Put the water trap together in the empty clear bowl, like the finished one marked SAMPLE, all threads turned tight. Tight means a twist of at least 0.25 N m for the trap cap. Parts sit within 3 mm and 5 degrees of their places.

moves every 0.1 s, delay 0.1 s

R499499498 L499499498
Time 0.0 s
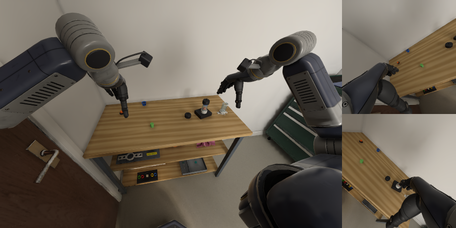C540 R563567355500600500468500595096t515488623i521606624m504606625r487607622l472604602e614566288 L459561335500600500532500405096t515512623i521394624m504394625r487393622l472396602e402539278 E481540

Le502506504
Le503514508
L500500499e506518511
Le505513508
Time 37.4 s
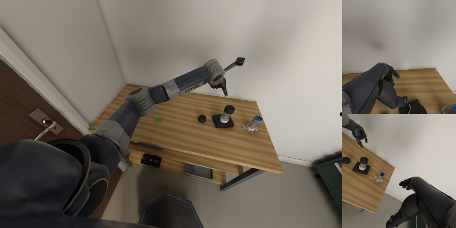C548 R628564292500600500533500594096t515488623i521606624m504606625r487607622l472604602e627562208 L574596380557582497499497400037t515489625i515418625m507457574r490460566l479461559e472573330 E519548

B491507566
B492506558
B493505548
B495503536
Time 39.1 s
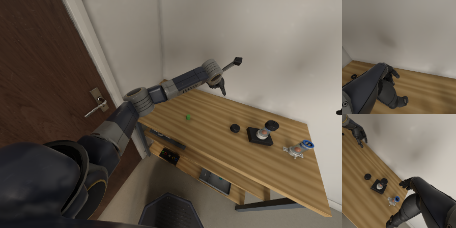C548 R626564296500600500530500595096t515488623i521606624m504606625r487607622l472604602e628563212 L570596382557582499502497400037t515489625i515418625m507457574r490460566l479461559e469573329 E517548

E395493
E373491
E362491
E365491
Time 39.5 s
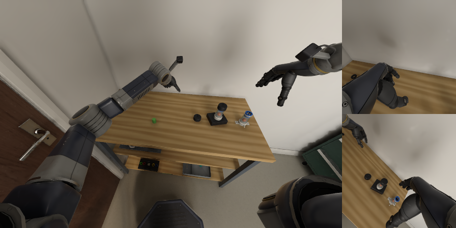C546 R585564343500600500485500599096t515488623i521606624m504606625r487607622l472604602e623563269 L496597397552582524546497411037t515489625i515418625m507457574r490460566l479461559e428574304 E491546

E380492
E408494
E443496
hold
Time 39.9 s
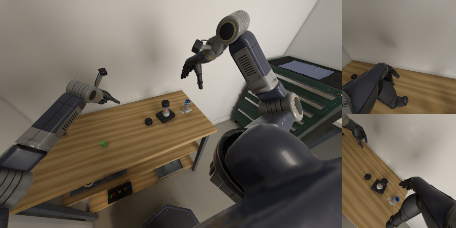C544 R519565369500600500440500580096t515488623i521606624m504606625r487607622l472604602e589564322 L416597374534582546583497444037t515489625i515418625m507457574r490460566l479461559e401574260 E463544

hold
hold
hold
hold
hold
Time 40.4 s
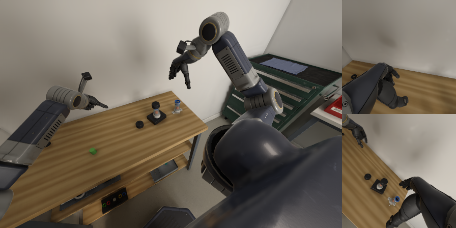C544 R511565370500600500435500576096t515488623i521606624m504606625r487607622l472604602e583564327 L407598368531582548586497449037t515489625i515418625m507457574r490460566l479461559e399575254 E459544

hold
Ri499500500m500495500r500499500
Ri497500500m500471496r500482501l500495503
Ri495500500m501447477r501452490l503467506
Rm502448460r502438461l507440489
Ri497500500m502470456r502457450l507443460
